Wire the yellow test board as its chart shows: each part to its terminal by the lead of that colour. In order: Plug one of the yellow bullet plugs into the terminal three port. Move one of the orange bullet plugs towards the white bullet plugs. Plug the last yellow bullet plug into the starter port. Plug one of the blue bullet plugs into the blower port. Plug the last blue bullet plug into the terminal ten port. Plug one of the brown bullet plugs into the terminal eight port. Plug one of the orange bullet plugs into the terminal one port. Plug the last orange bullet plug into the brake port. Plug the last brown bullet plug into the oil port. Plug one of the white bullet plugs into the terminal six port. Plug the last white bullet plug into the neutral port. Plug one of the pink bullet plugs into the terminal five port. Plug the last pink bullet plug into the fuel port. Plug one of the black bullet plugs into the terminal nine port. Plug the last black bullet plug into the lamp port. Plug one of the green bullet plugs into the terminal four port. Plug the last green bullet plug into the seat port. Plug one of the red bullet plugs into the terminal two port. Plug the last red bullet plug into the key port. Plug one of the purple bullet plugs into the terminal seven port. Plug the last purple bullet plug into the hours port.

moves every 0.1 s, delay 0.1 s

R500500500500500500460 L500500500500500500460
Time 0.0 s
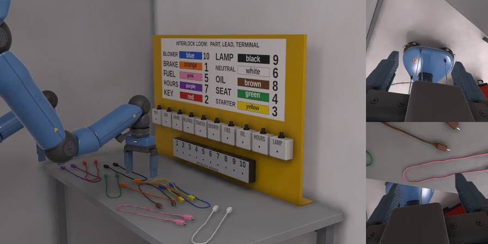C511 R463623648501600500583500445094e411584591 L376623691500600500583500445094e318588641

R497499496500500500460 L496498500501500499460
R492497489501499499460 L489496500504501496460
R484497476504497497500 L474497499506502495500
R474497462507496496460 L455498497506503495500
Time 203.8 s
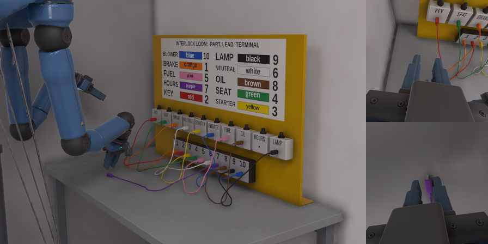C511 R421642743464588530565500576024e408594653 L409577801572558539548500412024e339597725

R502503498
R504507496499501499500
R505513495498501498500
R504518496498501498500
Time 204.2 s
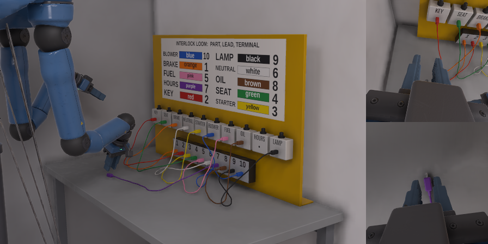C511 R422644742466589530565500576024e408595653 L409577801572558539548500412024e339597725

R502516498
R501511500
R500505500
hold
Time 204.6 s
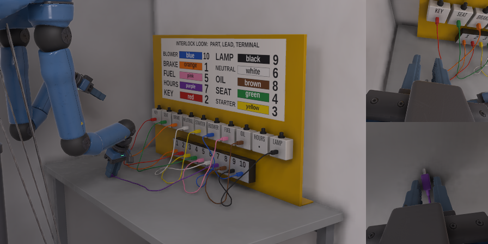C511 R423651742467590529566500575024e408595653 L409577801572558539548500412024e339597725

hold
R500500500
R500500500500500500476
hold
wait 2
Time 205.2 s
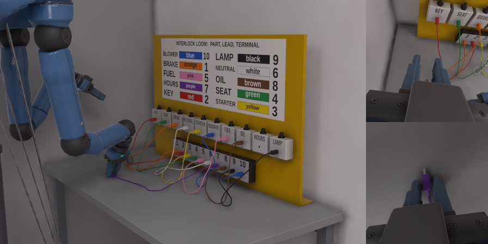C511 R423651742467590529566500575023e408595653 L409577801572558539548500412024e339597725

hold
hold
R500498499
R501491497
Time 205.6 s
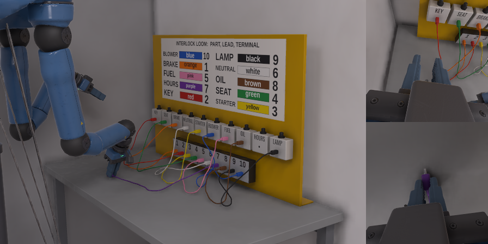C511 R423650742467590529566500575013e408595653 L409577801572558539548500412024e339597725

R503482494
R506466490
R509452486500501500500
R511446483500505500500
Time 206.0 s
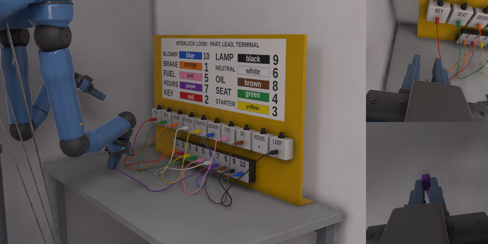C511 R425639738467590529566500575013e407595651 L409577801572558539548500412024e339597725

R514447480499510500500
R526456475499513500500
R539469471500515501500
R547481468500518501500
